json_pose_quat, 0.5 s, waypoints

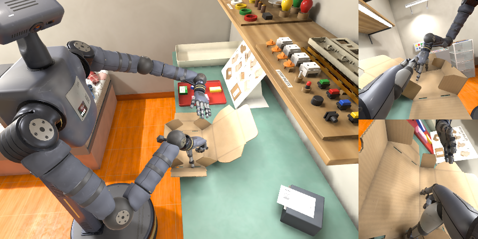R 538 -16 868, 26 -16 -95, 51 86 -1, 72, tips 15 -12 123, 15 106 124, 7 44 74, -10 40 66, -21 39 60. L 537 195 921, -35 -55 -76, -22 83 -51, 28, tips 56 -104 74, 27 -144 97, 4 -150 106, -18 -145 97, -39 -122 87. Base. Camera 449 -630 1664, 2 74 -68, 100 -6 -4
{"right": {"position": [0.538, -0.016, 0.868], "rotation": [0.150, 0.262, 0.952, -0.044], "gripper": 0.072, "thumb": [0.015, -0.012, 0.123], "index": [0.015, 0.106, 0.124], "middle": [0.007, 0.044, 0.074], "ring": [-0.010, 0.040, 0.066], "little": [-0.021, 0.039, 0.060]}, "left": {"position": [0.537, 0.195, 0.921], "rotation": [0.203, 0.055, -0.936, 0.283], "gripper": 0.028, "thumb": [0.056, -0.104, 0.074], "index": [0.027, -0.144, 0.097], "middle": [0.004, -0.150, 0.106], "ring": [-0.018, -0.145, 0.097], "little": [-0.039, -0.122, 0.087]}, "base": [0.000, 0.000, 0.000]}

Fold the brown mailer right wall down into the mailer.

{"right": {"position": [0.544, -0.048, 0.870], "rotation": [0.152, 0.231, 0.960, -0.039], "gripper": 0.060, "thumb": [0.015, 0.001, 0.125], "index": [0.015, 0.098, 0.125], "ring": [-0.010, 0.041, 0.066]}, "left": {"position": [0.534, 0.159, 0.920], "rotation": [0.205, 0.078, -0.933, 0.286], "index": [0.027, -0.143, 0.097], "middle": [0.004, -0.153, 0.102], "little": [-0.040, -0.124, 0.084]}}
